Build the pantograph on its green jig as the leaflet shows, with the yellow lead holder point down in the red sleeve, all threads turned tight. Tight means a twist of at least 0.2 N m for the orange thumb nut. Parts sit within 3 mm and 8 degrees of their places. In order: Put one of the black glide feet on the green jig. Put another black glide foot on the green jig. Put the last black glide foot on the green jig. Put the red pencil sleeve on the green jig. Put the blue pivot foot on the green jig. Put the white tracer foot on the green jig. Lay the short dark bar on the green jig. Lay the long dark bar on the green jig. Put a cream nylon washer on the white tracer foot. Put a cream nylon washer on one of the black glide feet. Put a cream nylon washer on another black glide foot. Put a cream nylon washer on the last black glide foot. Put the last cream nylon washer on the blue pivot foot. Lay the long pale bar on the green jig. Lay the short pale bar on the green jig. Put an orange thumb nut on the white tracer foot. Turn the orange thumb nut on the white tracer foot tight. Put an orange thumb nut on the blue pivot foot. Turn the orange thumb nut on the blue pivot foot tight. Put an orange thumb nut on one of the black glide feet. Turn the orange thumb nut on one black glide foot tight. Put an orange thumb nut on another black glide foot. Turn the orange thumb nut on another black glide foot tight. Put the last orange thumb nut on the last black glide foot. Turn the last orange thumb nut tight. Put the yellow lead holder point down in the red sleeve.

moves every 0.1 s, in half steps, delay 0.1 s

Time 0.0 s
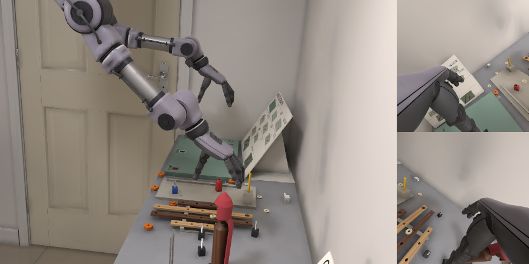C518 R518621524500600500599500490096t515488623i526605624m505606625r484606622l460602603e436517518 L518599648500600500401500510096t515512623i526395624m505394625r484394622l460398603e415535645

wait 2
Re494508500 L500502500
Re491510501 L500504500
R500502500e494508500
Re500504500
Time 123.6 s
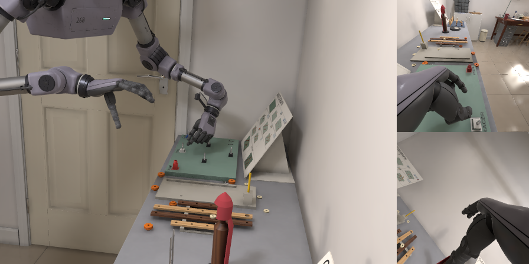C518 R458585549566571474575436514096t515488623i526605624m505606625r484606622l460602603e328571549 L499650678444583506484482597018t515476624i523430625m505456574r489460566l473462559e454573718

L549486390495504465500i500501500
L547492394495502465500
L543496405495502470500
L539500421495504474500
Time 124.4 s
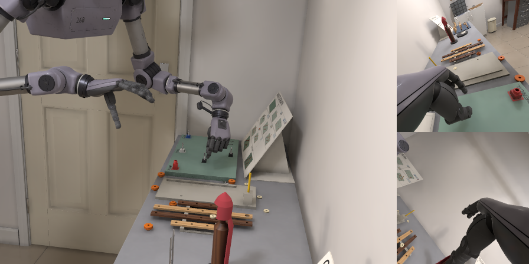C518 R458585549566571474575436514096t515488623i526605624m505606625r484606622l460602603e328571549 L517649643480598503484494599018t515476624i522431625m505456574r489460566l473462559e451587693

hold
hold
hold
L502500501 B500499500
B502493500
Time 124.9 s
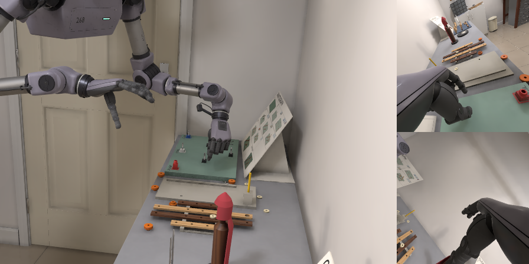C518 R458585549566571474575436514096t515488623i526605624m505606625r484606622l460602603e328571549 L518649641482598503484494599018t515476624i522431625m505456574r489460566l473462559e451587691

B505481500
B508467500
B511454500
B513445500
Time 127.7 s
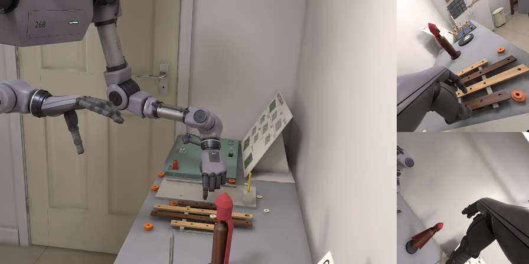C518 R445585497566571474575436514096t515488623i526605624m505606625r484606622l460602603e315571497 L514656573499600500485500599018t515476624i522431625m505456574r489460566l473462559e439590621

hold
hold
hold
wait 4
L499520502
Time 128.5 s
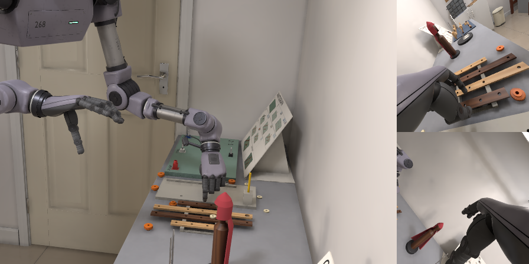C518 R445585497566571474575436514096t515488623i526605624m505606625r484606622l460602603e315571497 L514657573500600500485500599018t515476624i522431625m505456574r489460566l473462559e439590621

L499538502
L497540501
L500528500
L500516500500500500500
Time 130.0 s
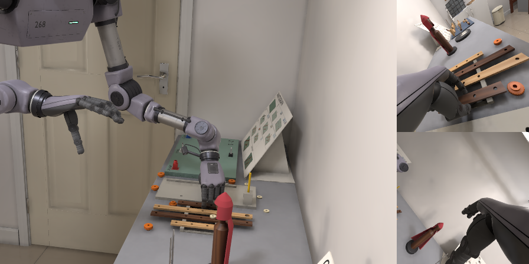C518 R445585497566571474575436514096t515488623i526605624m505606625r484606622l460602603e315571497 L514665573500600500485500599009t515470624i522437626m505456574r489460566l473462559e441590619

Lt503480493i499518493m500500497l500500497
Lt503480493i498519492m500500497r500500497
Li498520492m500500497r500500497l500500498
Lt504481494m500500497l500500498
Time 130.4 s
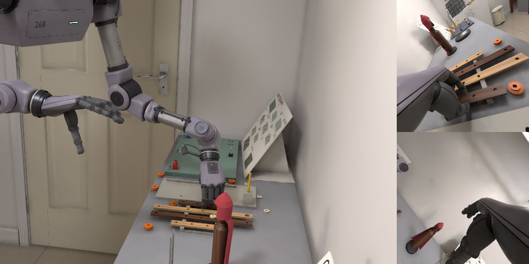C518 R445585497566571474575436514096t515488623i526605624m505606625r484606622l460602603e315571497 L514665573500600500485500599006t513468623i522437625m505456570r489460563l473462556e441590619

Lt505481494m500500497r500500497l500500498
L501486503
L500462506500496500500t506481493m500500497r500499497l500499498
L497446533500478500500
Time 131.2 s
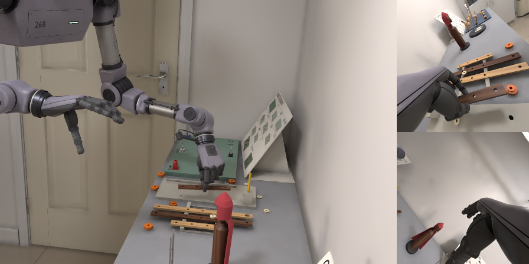C518 R445585497566571474575436514096t515488623i526605624m505606625r484606622l460602603e315571497 L513653587500600500456500590006t514468623i522438625m505456564r488459557l473461552e430590635

L488480635499410497500
L488484635500410496500
L489486638502410496500
L489488638502408496500
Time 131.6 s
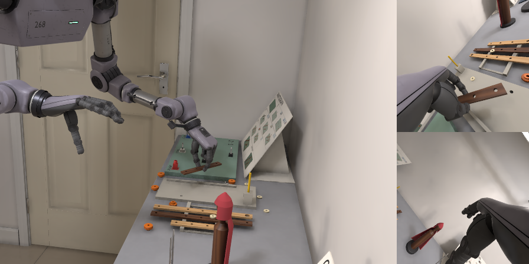C518 R445585497566571474575436515096t515488623i526605624m505606625r484606622l460602603e315571497 L510648615500600499411500546006t514468623i522438625m505455563r488458556l472460551e416582657

L490490636501408498500
L489494638503410499500
L488496640503408497500
L490498636503410497500
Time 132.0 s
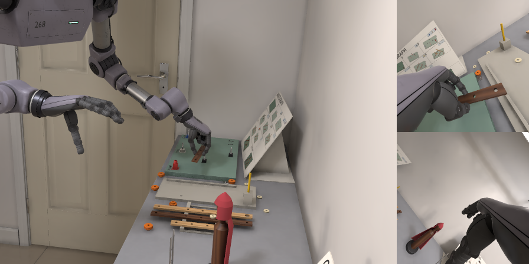C518 R445585497566571474575436514096t515488623i526605624m505606625r484606622l460602603e315571497 L507646643500600499402500482007t514468623i522438625m505455563r488458556l472460551e412572672

L491500628503416497500
L492502615504424500500
L492504600504434500500
L493512575503452499500
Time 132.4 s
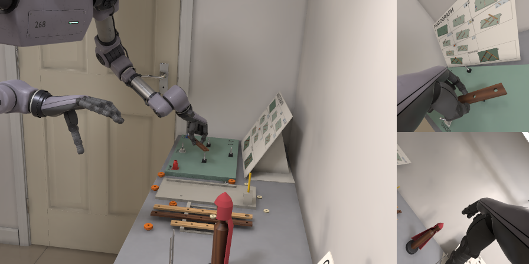C518 R445585497566571474575436514096t515488623i526605624m505606625r484606622l460602603e315571497 L505646670502600501429502429007t514468623i522438625m505455563r488458556l472460551e417564680

L497524544502472501500
L498526521502486501500t506481493r500499500
L498514506502494501500
hold
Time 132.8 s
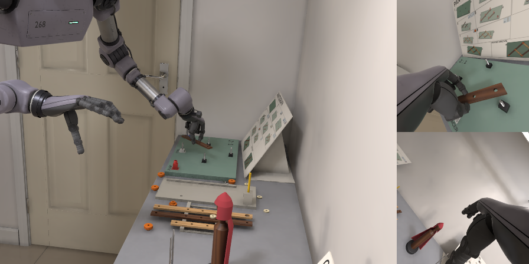C518 R445585497566571474575436514096t515488623i526605624m505606625r484606622l460602603e315571497 L504650680501600502449502414007t514468623i522438625m505455563r488457556l472460551e420565679

hold
hold
hold
hold
hold
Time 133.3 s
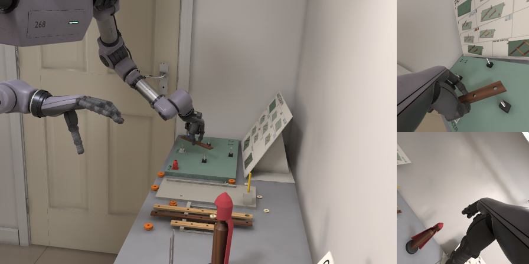C518 R445585497566571474575436514096t515488623i526605624m505606625r484606622l460602603e315571497 L504650681501600503449503414007t515468624i522438625m505455563r488457556l472460551e419566678

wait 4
L501500503
hold
hold
hold
L491508494497506501500
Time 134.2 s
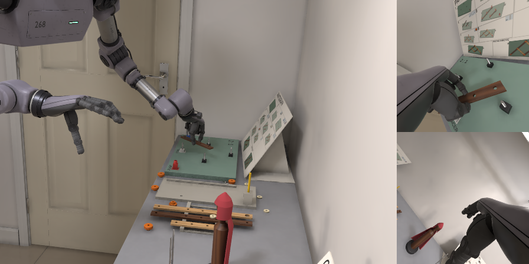C518 R445585497566571474575436514096t515488623i526605624m505606625r484606622l460602603e315571497 L504650681501600503449503414007t515468624i522438625m505455563r488457556l472460551e420565679

L485514490497510501500
L485516490497510501500
L492516493497506501500
L498514499
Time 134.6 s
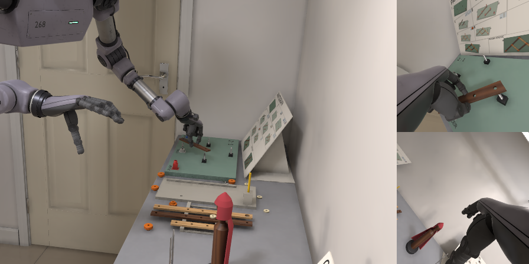C518 R445585497566571474575436514096t515488623i526605624m505606625r484606622l460602603e315571497 L501653679500600501445501417007t515468624i522438625m505455563r488457556l472460551e417566678

L500514500
L498520499
L498530499
L500532500
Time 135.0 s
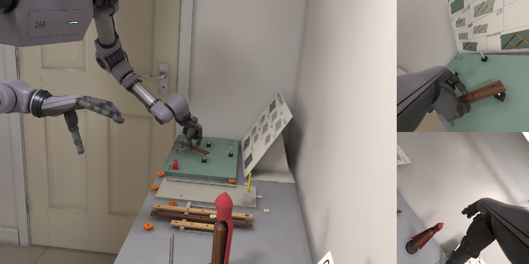C518 R445585497566571474575436514096t515488623i526605624m505606625r484606622l460602603e315571497 L501656679500600501444501417007t515468624i522438625m505455563r488457556l472460551e417568676

L500528500
L500514500
hold
Lt503480493
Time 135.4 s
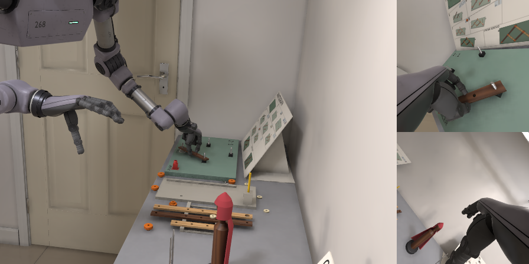C518 R445585497566571474575436514096t515488623i526605624m505606625r484606622l460602603e315571497 L501662679500600500444500417007t515468624i522438625m505455563r488457556l472460551e417572671

hold
Lt503485496i499515495
Lt502495499i500505499
Lt501500500i500499500
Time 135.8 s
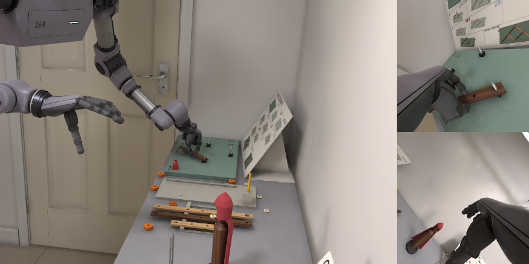C518 R445585497566571474575436514096t515488623i526605624m505606625r484606622l460602603e315571497 L501661679500600500444500417007t514468624i522438625m505455563r488457556l472460551e417572671

Lt501501500
hold
Lt500501500i500500499
Lt500503500i500498500
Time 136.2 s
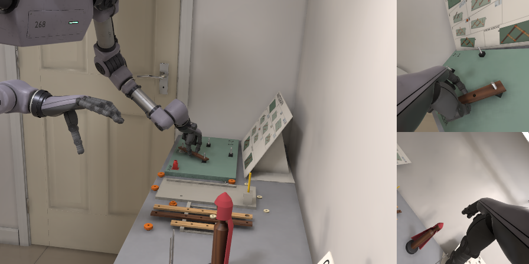C518 R445585497566571474575436514096t515488623i526605624m505606625r484606622l460602603e315571497 L501661679500600500444501417010t515470624i522436625m505455563r488457556l472460551e417572671

Lt500504500i500496500
Li500497500
Lt500503500m500501505r500502504l500501504
Lm500501506r500503506
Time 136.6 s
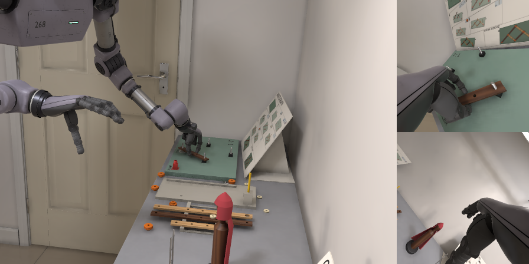C518 R445585497566571474575436514096t515488623i526605624m505606625r484606622l460602603e315571497 L501661679500600501444501417015t515474624i522432625m505455563r488457556l472460551e417572671

Lm500500506r500503507l500501505
L500496500m500500506r500501505l500501504
L500476500i500499501m500500505r500500504l500501504
L500454494m500501504
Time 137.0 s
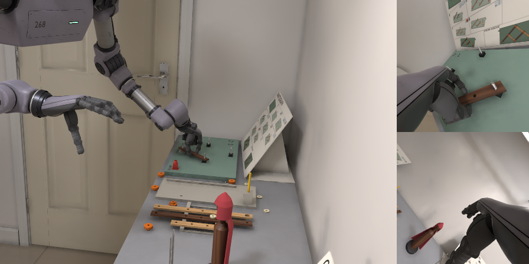C518 R445585497566571474575436514096t515488623i526605624m505606625r484606622l460602603e315571497 L501661679500600500444501417016t515475624i522432625m505456570r489460563l473462557e417572672

L504452463
L507462425m500500501
L508480400
L508494395
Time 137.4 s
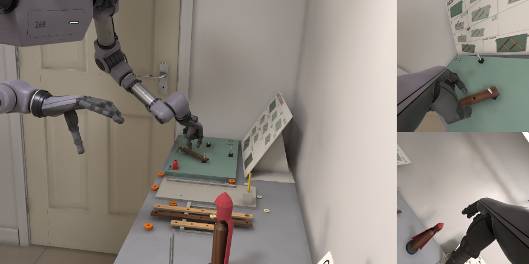C518 R445585498566571474575436514096t515488623i526605624m505606625r484606622l460602603e315571497 L502652672500600501444501417016t515475624i522431626m505457574r489460566l473462559e416570674

L507504408
L506508422
L504512441500502500500
L503514460
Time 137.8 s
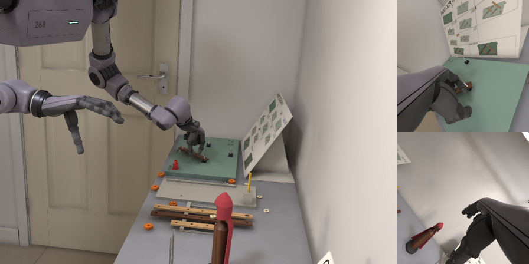C518 R445585497566571474575436514096t515488623i526605624m505606625r484606622l460602603e315571497 L503652652500600501444501417017t515475624i522431626m505456574r489460566l473462559e414582657

L501510481
L500504494
hold
hold
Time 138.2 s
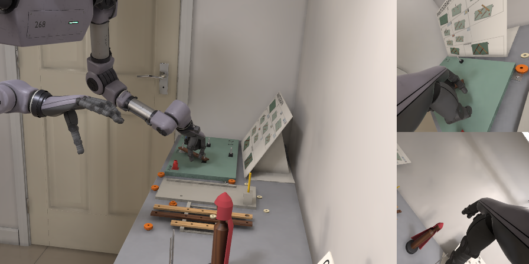C518 R445585497566571474575436514096t515488623i526605624m505606625r484606622l460602603e315571497 L504654647500600501443501418017t515475624i522431626m505456574r489460566l473462559e414585651

hold
Lt500504501i500495501
Lt500515502i502483502
Lt500528501i503472500
Lt500531498i503471497
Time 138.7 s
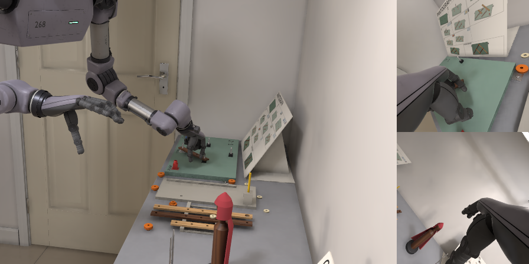C518 R445585497566571474575436514096t515488623i526605624m505606625r484606622l460602603e315571497 L504654647500600501443501418031t515484626i523420628m505456574r489460566l473462559e414585651

Lt500523497i502480497
hold
hold
hold
hold
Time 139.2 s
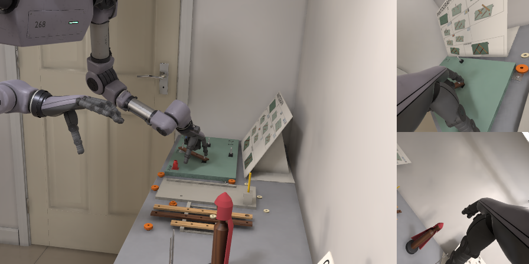C518 R445585497566571474575436514096t515488623i526605624m505606625r484606622l460602603e315571497 L504654647500600501443501418071t515512623i526395624m505456574r489460566l473462559e414585651

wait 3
L503494476500516500500t500494501i499505501
L509490447500534500500t500491501i499509501
L515490415500554500500t500488501i499511501
L520492394500570500500t500489499i499510500
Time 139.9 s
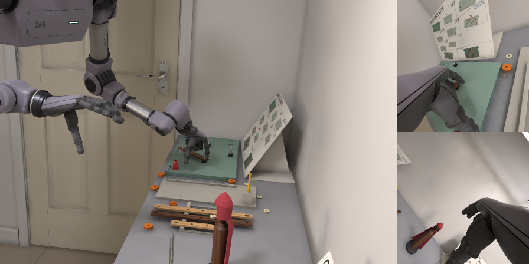C518 R445585497566571474575436514096t515488623i526605624m505606625r484606622l460602603e315571497 L505653640500600501430501428061t515505624i525402626m505456574r489460566l473462559e412585649

L521496379498580499500t500489494i499510496
L522498371497586501500t500489489i499511491
L522498371497586501500t501489486i500510487
L524498372498586499500t501490489i500509488
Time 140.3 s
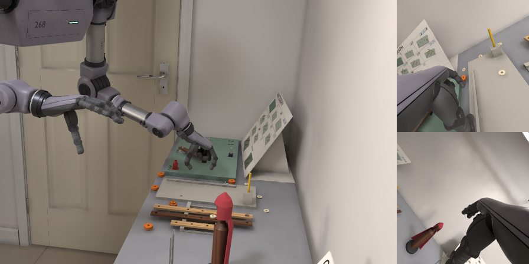C518 R445585497566571474575436514096t515488623i526605624m505606625r484606622l460602603e315571497 L510652614500600501402500479038t515490617i524417620m505456574r489460566l473462559e410589638

L522500371498586499500t500490494i499509492
L522502371497586501500t500490498i499510497
L523504369497586501500t500495499i500501499
L524504372497586501500t501493498i500503498m500500498r500500499l500500499
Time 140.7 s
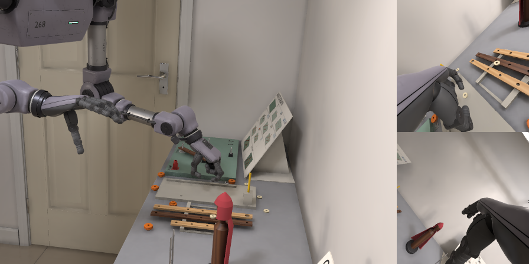C518 R445585497566571474575436514096t515488623i526605624m505606625r484606622l460602603e315571497 L515652587500600501408500540020t516477608i523429610m505456574r489460566l473462559e416592624

L522506377497582501500t500501500i500502500m500500501r500500501l500500501
L522508384497576501500t500500501i500504501m500500501
L517510401497566501500t499502501i500500501m500500501r500500501l500500501
L513514421497554501500t500496499i500505498m500500498r500500499l500500499
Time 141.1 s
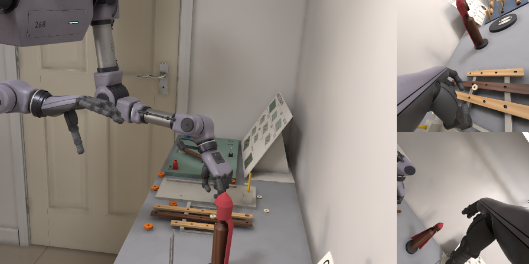C518 R445585497566571474575436514096t515488623i526605624m505606625r484606622l460602603e315571497 L520654562501600501445500583018t516476608i523431610m505456574r489460566l473462560e431592610

L507524451497534501500t500501500i500502500m500500499r500501500l500501500
L503530477499516502500t500500499i500502500
L500522494t501495499i500505499m500500499r500500498l500500499
Lt500499500i500499500m500500501r500499500l500499500
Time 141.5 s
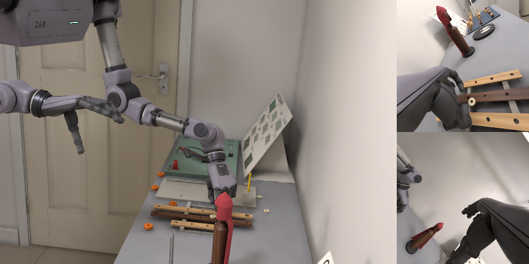C518 R445585497566571474575436514096t515488623i526605624m505606625r484606622l460602603e315571497 L521659553500600500464500593016t516475608i523433609m505456573r489460566l473463560e442589603

hold
Lr500500501l500500501
hold
hold
hold
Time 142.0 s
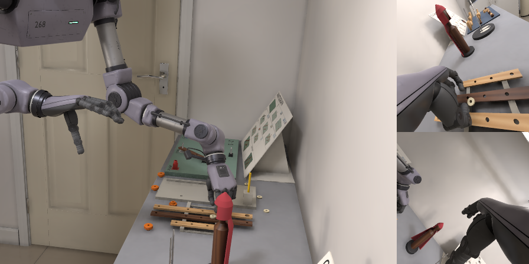C518 R445585497566571474575436514096t515488623i526605624m505606625r484606622l460602603e315571497 L521659553500600500464500593015t516474608i523432609m505456574r489460566l473462560e442589602

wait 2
L498518499
L498536499498502499500
L498538499
L499530502
